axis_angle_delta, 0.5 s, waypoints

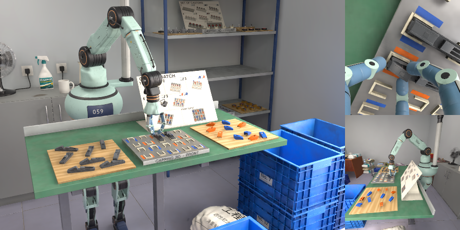R 501 159 48, 3 3 -100, 100 -2 3, 27, tips 0 -34 147, 14 7 147, -13 7 147. Base. Camera 1956 -429 603, -87 41 -29, 43 90 -1

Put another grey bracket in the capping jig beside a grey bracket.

position: 0.0 0.0 -0.6; rotation: -0.15 -0.97 -0.20 0.1; gripper: 1.3; index: -0.5 -0.1 -0.2; middle: 0.5 -0.1 -0.2
base: 0.0 0.0 0.0
